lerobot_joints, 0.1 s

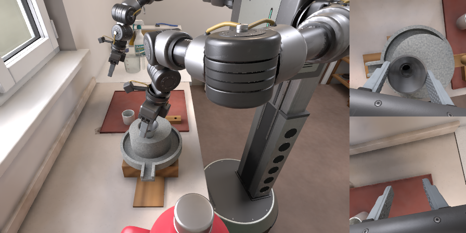R joints 95 40 -117 85 -53 -14 -35, 658 -363 172, 40 -7 -91, -17 -98 0, 56. L joints 93 29 -102 110 -68 -13 -44, 536 151 208, 25 -16 -96, -54 -84 0, 66. Torso joints 829. Base. Camera 574 677 659, -19 -76 -62, -97 23 0
{"right_j1.pos": 95.0, "right_j2.pos": 39.7, "right_j3.pos": -117.1, "right_j4.pos": 85.0, "right_j5.pos": -52.7, "right_j6.pos": -13.7, "right_j7.pos": -35.3, "right_grip.pos": 51, "left_j1.pos": 93.1, "left_j2.pos": 29.5, "left_j3.pos": -101.7, "left_j4.pos": 110.1, "left_j5.pos": -67.6, "left_j6.pos": -13.3, "left_j7.pos": -44.1, "left_grip.pos": 60, "t1.pos": 828.6, "forward.pos": 0.0, "left.pos": 0.0, "turn_left.pos": 0.0}

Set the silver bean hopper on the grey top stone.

{"right_j1.pos": 95.0, "right_j2.pos": 39.7, "right_j3.pos": -117.1, "right_j4.pos": 85.1, "right_j5.pos": -52.7, "right_j6.pos": -13.7, "right_j7.pos": -35.3, "right_grip.pos": 51, "left_j1.pos": 92.9, "left_j2.pos": 29.5, "left_j3.pos": -101.8, "left_j4.pos": 110.0, "left_j5.pos": -67.4, "left_j6.pos": -13.6, "left_j7.pos": -44.2, "left_grip.pos": 51, "t1.pos": 828.6, "forward.pos": 0.0, "left.pos": 0.0, "turn_left.pos": 0.0}
